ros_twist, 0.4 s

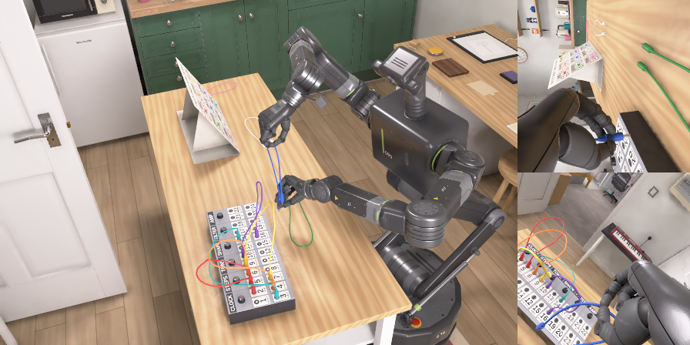R 538 -68 358, 14 -1 -99, 99 -2 14, 0, tips 17 40 107, 19 51 108, 7 45 63, -10 43 56, -22 42 51. L 512 -86 115, 64 -35 -68, 41 91 -7, 4, tips 15 -35 124, 24 -54 125, 6 -54 125, -10 -41 57, -22 -41 52. Base. Camera 1099 955 1213, -35 -70 -63, -87 49 -6

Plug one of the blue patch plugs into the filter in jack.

right_twist: {linear: {x: 0.152, y: 0.037, z: 0.103}, angular: {x: -0.01, y: -0.28, z: 0.00}}
right_gripper: {position: 0.000}
right_thumb: {thumb_x: 0.000, thumb_y: 0.000, thumb_z: 0.000}
right_index: {index_x: 0.000, index_y: 0.000, index_z: 0.000}
right_middle: {middle_x: 0.000, middle_y: 0.000, middle_z: 0.000}
right_ring: {ring_x: 0.000, ring_y: 0.000, ring_z: 0.000}
right_little: {little_x: 0.000, little_y: 0.000, little_z: 0.000}
left_twist: {linear: {x: 0.124, y: 0.025, z: 0.102}, angular: {x: 0.07, y: 0.03, z: 0.19}}
left_gripper: {position: 0.000}
left_thumb: {thumb_x: 0.000, thumb_y: 0.000, thumb_z: 0.000}
left_index: {index_x: 0.000, index_y: 0.000, index_z: 0.000}
left_middle: {middle_x: 0.000, middle_y: 0.000, middle_z: 0.000}
left_ring: {ring_x: 0.000, ring_y: -0.003, ring_z: -0.003}
left_little: {little_x: -0.001, little_y: -0.002, little_z: -0.002}
cmd_vel: {linear: {x: 0.000, y: 0.000}, angular: {z: 0.000}}
